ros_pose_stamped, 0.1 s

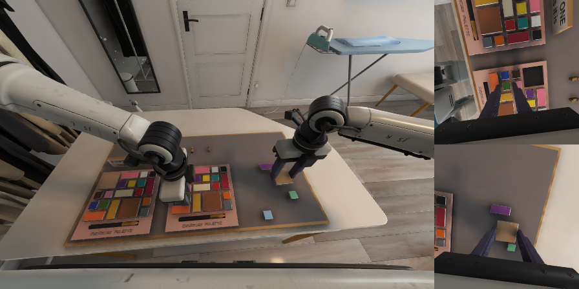R 387 -225 856, 0 0 -100, 10 -99 0, 57. L 318 100 848, 0 0 -100, 100 8 0, 32. Base. Head 0 50. Camera 147 0 1304, 64 0 -76, 0 -100 0
right_pose: {position: {x: 0.3875, y: -0.2249, z: 0.8563}, orientation: {x: 0.999, y: 0.052, z: 0.001, w: 0.001}}
right_gripper: {position: 0.0572}
left_pose: {position: {x: 0.3175, y: 0.1001, z: 0.8485}, orientation: {x: 0.679, y: 0.734, z: 0.001, w: 0.001}}
left_gripper: {position: 0.0322}
base: {forward: 0.0000, left: 0.0000, turn_left: 0.000}
head: {pan: 0.001, tilt: 0.871}

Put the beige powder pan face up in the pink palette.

right_pose: {position: {x: 0.3886, y: -0.1830, z: 0.8619}, orientation: {x: 0.999, y: 0.053, z: -0.001, w: 0.001}}
right_gripper: {position: 0.0503}
left_pose: {position: {x: 0.3176, y: 0.1163, z: 0.8601}, orientation: {x: 0.701, y: 0.713, z: 0.002, w: 0.001}}
left_gripper: {position: 0.0552}
base: {forward: 0.0000, left: 0.0001, turn_left: 0.000}
